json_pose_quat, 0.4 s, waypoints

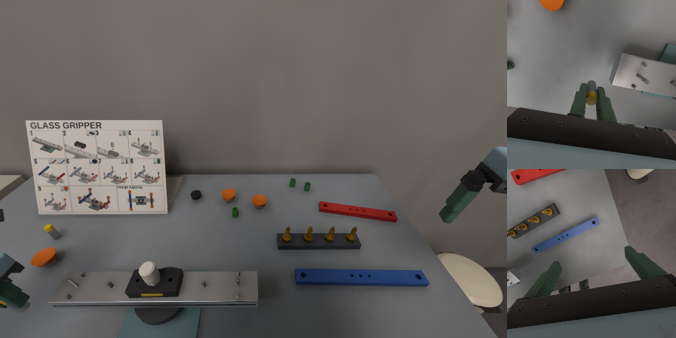R 402 -383 264, 0 1 -100, -21 -98 -1, 110. L 340 439 117, 0 -1 -100, -2 -100 1, 17. Base. Camera 187 0 533, 79 0 -61, 0 -100 0
{"right": {"position": [0.402, -0.383, 0.264], "rotation": [0.005, -0.994, 0.106, -0.002], "gripper": 0.110}, "left": {"position": [0.340, 0.439, 0.117], "rotation": [0.004, 1.000, -0.009, 0.001], "gripper": 0.017}, "base": [0.000, 0.000, 0.000]}

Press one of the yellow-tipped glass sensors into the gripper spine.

{"right": {"position": [0.402, -0.384, 0.263]}, "left": {"position": [0.358, 0.366, 0.169], "rotation": [0.003, 0.989, -0.146, -0.002], "gripper": 0.000}}
